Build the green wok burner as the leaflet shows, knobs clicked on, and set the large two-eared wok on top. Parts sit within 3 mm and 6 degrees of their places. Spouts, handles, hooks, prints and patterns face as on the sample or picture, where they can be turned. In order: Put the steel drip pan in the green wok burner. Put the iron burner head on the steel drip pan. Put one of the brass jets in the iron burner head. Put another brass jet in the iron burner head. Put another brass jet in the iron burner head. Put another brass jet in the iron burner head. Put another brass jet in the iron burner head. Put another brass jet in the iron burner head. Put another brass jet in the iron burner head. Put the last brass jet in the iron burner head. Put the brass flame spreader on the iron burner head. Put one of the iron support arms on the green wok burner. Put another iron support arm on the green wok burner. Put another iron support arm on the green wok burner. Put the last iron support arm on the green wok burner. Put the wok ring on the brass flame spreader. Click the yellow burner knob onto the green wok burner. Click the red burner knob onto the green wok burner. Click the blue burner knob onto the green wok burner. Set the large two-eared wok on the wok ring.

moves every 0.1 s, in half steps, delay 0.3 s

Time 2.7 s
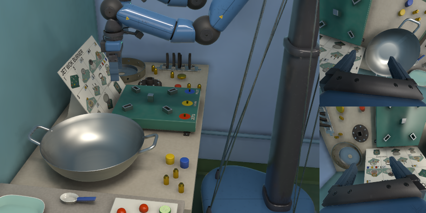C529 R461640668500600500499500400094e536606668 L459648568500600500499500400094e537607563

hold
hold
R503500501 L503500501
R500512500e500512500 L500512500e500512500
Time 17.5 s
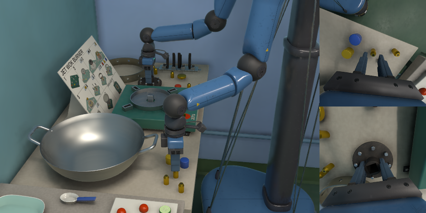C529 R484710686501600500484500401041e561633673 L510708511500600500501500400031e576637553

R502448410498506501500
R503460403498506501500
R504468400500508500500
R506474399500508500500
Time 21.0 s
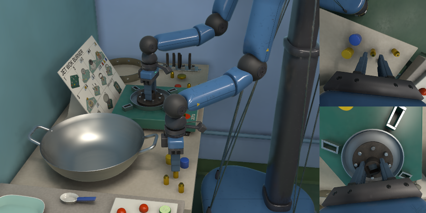C529 R487699619500600500466500406041e558631654 L510708511500600500501500400031e576637553

L500524500
L500528500
L500526500
L500518500
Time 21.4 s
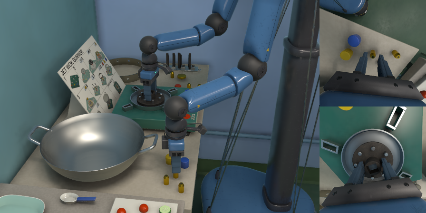C529 R487699619500600500466500406050e558631653 L510710510500600500502500400031e576636553

L500508500
hold
hold
L500500500500500500469
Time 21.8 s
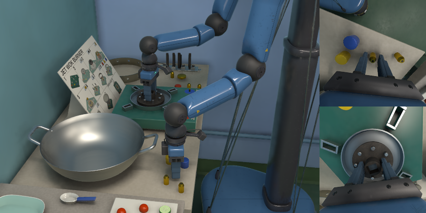C529 R487699619500600500466500406050e558631654 L510716510500600500502500400031e575636552

hold
hold
hold
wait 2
R502496499 L500496500
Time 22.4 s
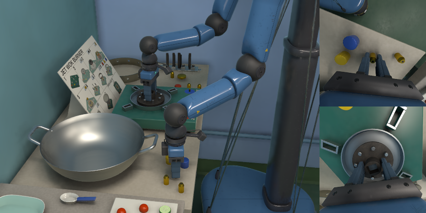C529 R487699619500600500466500406050e558631654 L510716510500600500502500400018e575636552

R500482500 L501482502
R501464502 L501468506
R504436503 L495454527500498500500
R510422511 L489446555500496500500
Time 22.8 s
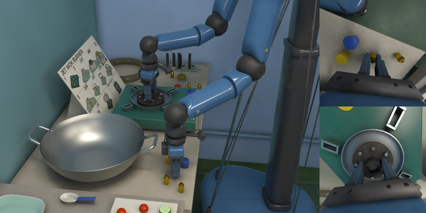C529 R487698619500600500466500406050e558631654 L510715510500600500502500400018e575636552

R533454539500504500500 L484458580500496500500
R556496568500506500481 L480472595503494501500
R565522582500506500500 L480480599503494501500
R568532583500508500500 L481482601500494500500
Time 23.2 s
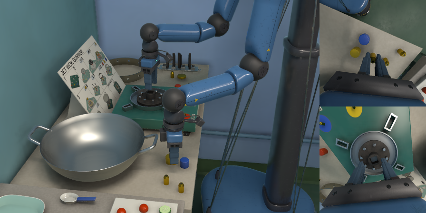C529 R488685621500600500466500406050e560632654 L508705519500600499504499400018e578637555

R567534581500508500500 L481482601500492500500
R566534579502508499500 L480482599503492501500
R566534579502506499500 L478482600503494501500
R564534580500506500500 L476482601502494499500
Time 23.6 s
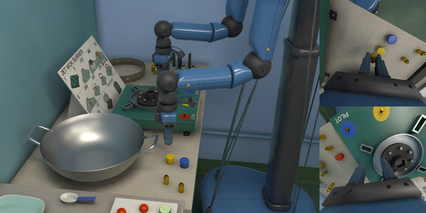C529 R503690639500600499461499408039e576637664 L504700541500600499509499400018e581637559

R564534580500508500500 L478482600502494499500
R566532579502508499500 L478482600502494499500
R562530576502506499500 L478482600501494502500
R556530568502506499500 L479482602501494502500
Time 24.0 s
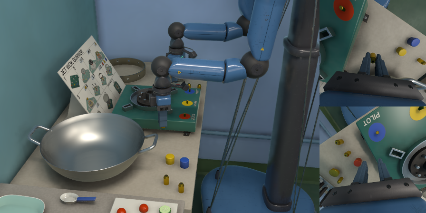C529 R518697657500600499456499410031e594637669 L499696563500600500514500401018e580637560

R537532544 L478482600502492499500
R517530521 L477482598502492499500
R504518509 L478482596502494499500
L480486586502496499500
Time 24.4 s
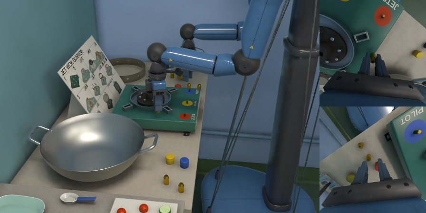C529 R531704672500600500451500413031e609635667 L494692586499600499519500402018e573636564

L486500558
L494512532501498502500
L499510512
hold
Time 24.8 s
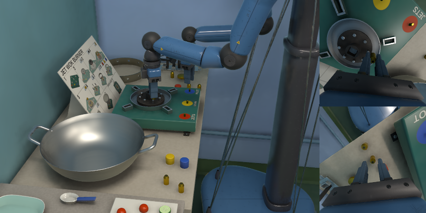C529 R532708674500600500452500412031e610635666 L490689606500600500523500403018e563634571

hold
hold
hold
hold
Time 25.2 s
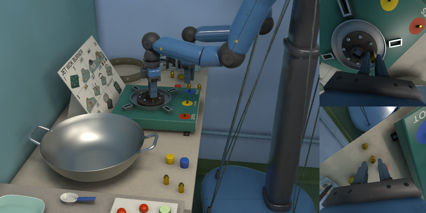C529 R532708674500600500452500412031e610635666 L490691608500600500524500403018e562633573

hold
R500500500
hold
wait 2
L500502500
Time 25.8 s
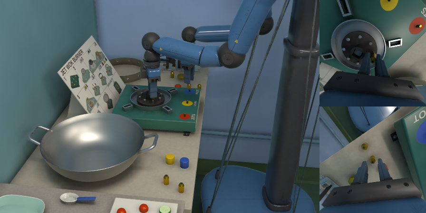C529 R532708674500600500452500412031e610635666 L490691608500600500524500403018e562633573

L499506498
L499508498
L500510500
L500510500
L500510500
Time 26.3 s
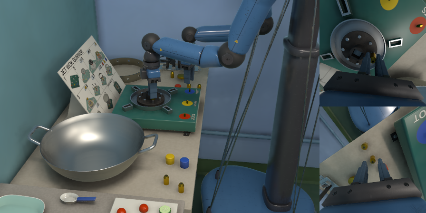C529 R532708674500600500452500413031e610635666 L489692608500600500524500403018e562633573

L500510500
L500510500
L500510500
L500508500
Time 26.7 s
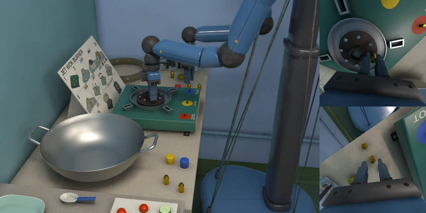C529 R532708674500600500452500412031e610635666 L489695608500600500524500403018e561633573

hold
hold
R498508501 L500500500500500500510
R498518501 L500500500500500500505
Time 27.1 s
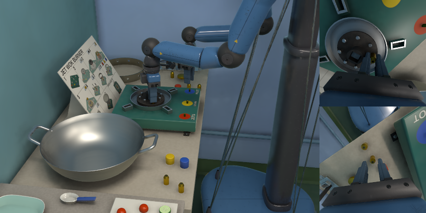C529 R532708674500600500452500412031e610635666 L489697608500600500524500403018e561633573

R501524502
R501528502
R500526500
R500520500
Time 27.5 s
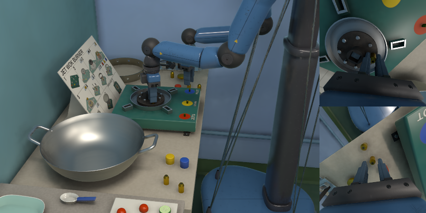C529 R532710674500600500452500412031e609635666 L489697608500600500524500403023e561633573

R500510500
hold
hold
R502500499499500503469
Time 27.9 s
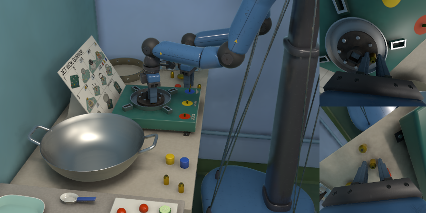C529 R532716675501600500452500413031e608635666 L489697608500600500524500403023e561633573

hold
R500498500500500500500
hold
hold
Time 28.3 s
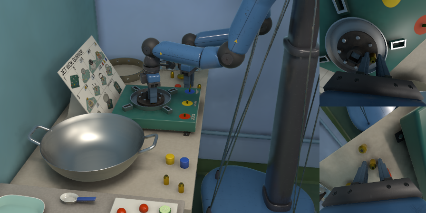C529 R532716674499600500452500413031e608635666 L489697608500600500524500403023e561633573

hold
R500492500 L502490499
R500476500 L502474499
R494456492 L504458494500502500500
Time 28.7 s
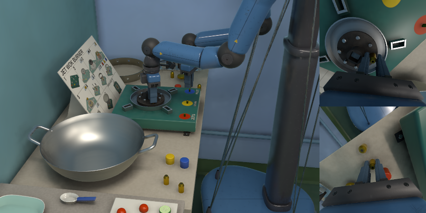C529 R532716674500600500452500413018e608635666 L489697608500600500524500403023e561633573

R482436478 L510442479500504500500
R467434461500502500500 L521452456499510498500
R451446442 L533488428499516498500
R440458429499502498500 L541514408500518500508
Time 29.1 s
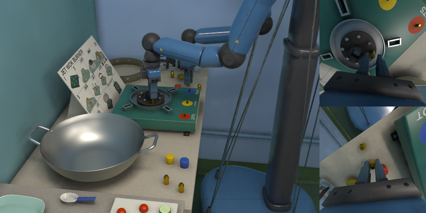C529 R530708673500600500452500413018e609635666 L490690607500600500523500403023e562633572

R433464424 L543520403500520500500
R433468424500502500500 L543520403500520500500
R436470425 L542520404500520500500
R436470425498502501500 L536520402497520499500
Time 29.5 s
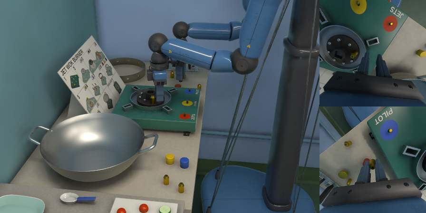C529 R519697660500600500450500413018e600637669 L498688590500600500511500401023e572636566

R434470426 L528520399497520499500
R437476426498502501500 L521520398500520500500
R439486432 L511520396500522500500
R455500449500502500500 L501520394498522501500
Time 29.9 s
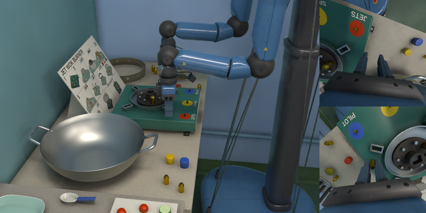C529 R504690643500600500449500414018e583637667 L506692568500600500495500400031e585637561

R478518473 L497520394497520499500
R494522492 L491520395497520499500
R500512500 L486518395498520501500
L482518395498520501500
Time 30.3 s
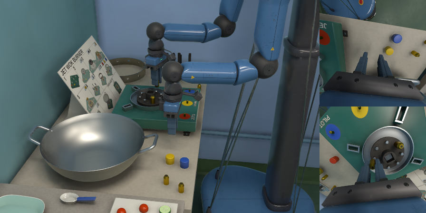C529 R493689629500600501448500415018e568635660 L509697545500600501479501402031e588637560

L480518396498520501500
L476518398498520501500
L476518402497518499500
L482520424497514499500
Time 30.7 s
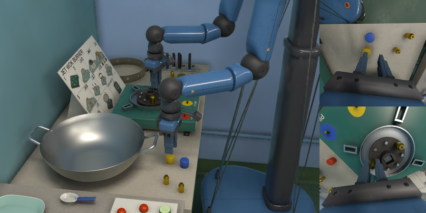C529 R493691629500600500448500415018e567634659 L506701522500600501464501407031e579637557

L489522456498508501500
L494518483
L498508496
hold
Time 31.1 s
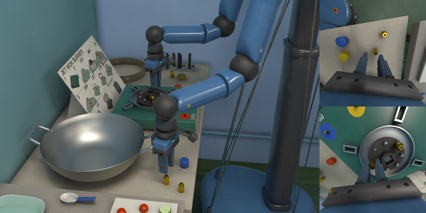C529 R493691629500600500448500415018e567634659 L502706503500600501453501412031e568635548

hold
hold
R499500498
R499504498
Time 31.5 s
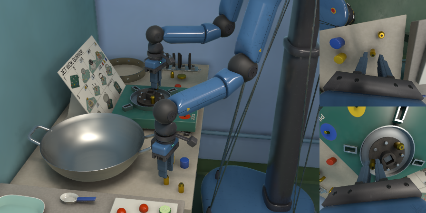C529 R493691629500600500448500415018e567634659 L502708502500600500452500412031e567634546

R498506501
R498508501
R500510500
R502510499
R500512500
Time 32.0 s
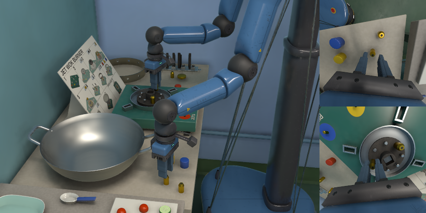C529 R492692629500600500448500415018e567634659 L502708502500600500452500412031e567634546

R500512500
R500510500
R500508500
R500504500
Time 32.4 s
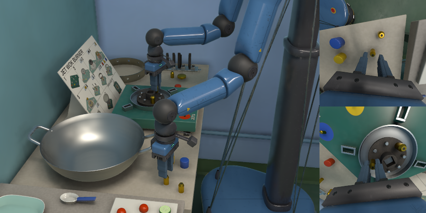C529 R493695629500600500448500415018e567634659 L502708502500600500452500412031e567634546

hold
hold
R500502500499500498510 L500508500500502500500
R500502500499500498505 L502518499
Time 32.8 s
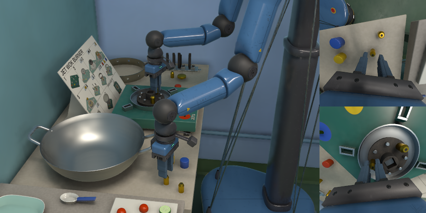C529 R493697629500600500448500415018e566634659 L502708502500600500452500412031e567634546

L502526499
L500528500
L500526500
L500520500
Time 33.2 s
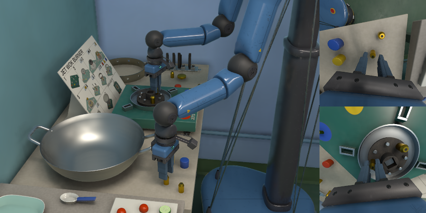C529 R492697629500600500448500415018e566634659 L502710502500600500451500413031e566634546

L501510502
hold
hold
L500500500500500500469
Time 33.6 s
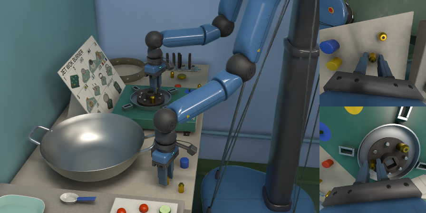C529 R492697629500600500448500415023e566634659 L502716502500600500451500413031e565633545

hold
hold
hold
hold
hold
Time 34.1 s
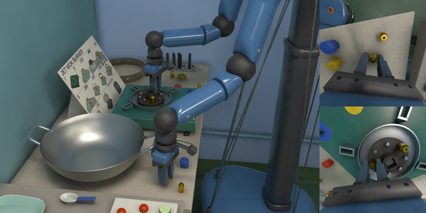C529 R492697629500600500448500415023e566634659 L502716502500600500451500413023e565633545

R500496500 L500496500
R500484500 L501482502
R501468502 L504468507
R510450506 L515462535
R521442516 L525462564
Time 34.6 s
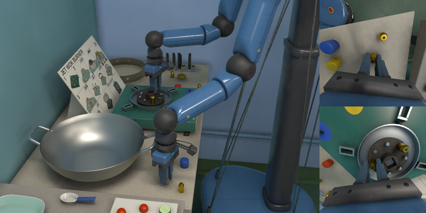C529 R492697629500600500448500415023e566634659 L502716502500600500451500413018e565633545

R545472538500498500500 L527468587
R565510555500498500508 L525474599
R576528563 L516478604500502500500
R576530563500498500500 L505478605
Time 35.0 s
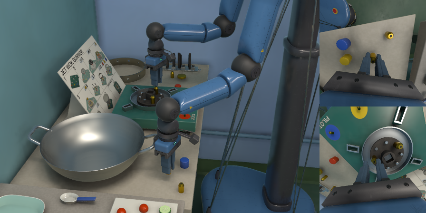C529 R494687630500600500448500415023e568635660 L505708509500600500451500413018e572636551

R575530561 L495480603502502499500
R572530560 L485480601
R572530560500498500500 L478478600
R574530559 L472478601
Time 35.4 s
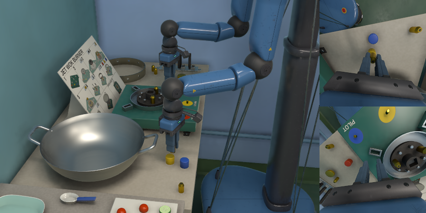C529 R510691644500600499449500414031e586637667 L508702532500600499451499413018e583637559

R575530561502498499500 L467478599502502499500
R573530562 L462478599
R569528558 L459478598
R560526549501498502500 L458478596
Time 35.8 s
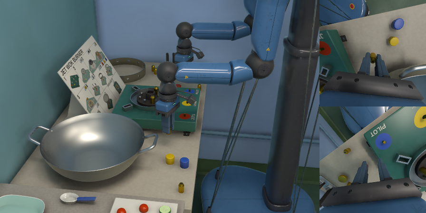C529 R526697657500600499450499413031e605636671 L504698554500600499450499413018e583637560

R540528531 L458476595503502501500
R518526513502500499500 L458476595
R504516504 L457478597
R499506503 L458480596500502500500
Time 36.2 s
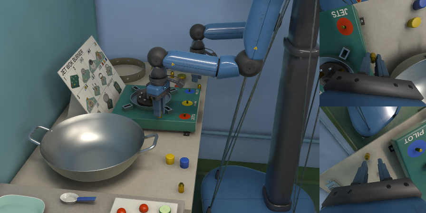C529 R542704670500600499451499413031e621632667 L495693576501600499449500414018e574636563

L460486591
L466496579
L479512548
L494524519
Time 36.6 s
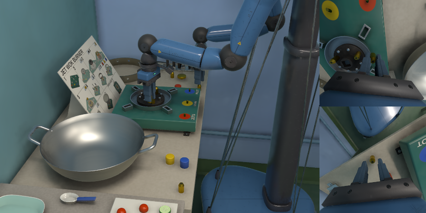C529 R544708672500600500451500413031e622631666 L486688598500600500448500414018e561633570

R501498497 L499520503
hold
hold
hold
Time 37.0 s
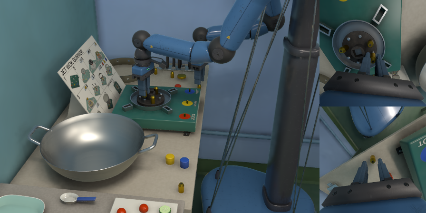C529 R544708672500600500451500413031e622631666 L481691609500600500448500415018e553629576

hold
L500502500
L500506500
L500508500
